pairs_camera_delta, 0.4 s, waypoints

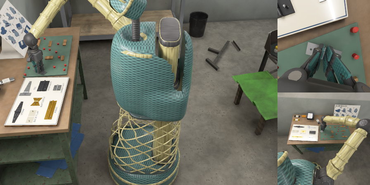R -672 -157 1942, 0 74 67, -85 -35 39, 10. Base. Camera 1208, 0 -74 -67

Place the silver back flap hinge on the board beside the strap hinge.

position x=+0 y=-5 z=-4 rotation rx=+0.1 ry=+0.0 rz=+0.0 grip=-10
